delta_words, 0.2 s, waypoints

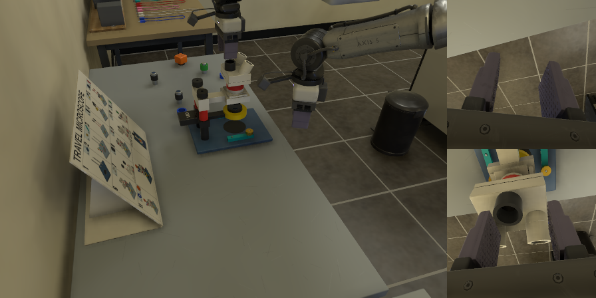R 9 404 955, -1 100 0, -27 0 96, 52. L 186 461 681, 0 100 0, 19 0 98, 44. Base. Camera 694, 0 64 77, 100 1 0

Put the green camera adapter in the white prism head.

R left 10 up 4 away 50 tipaway 0 L away 1
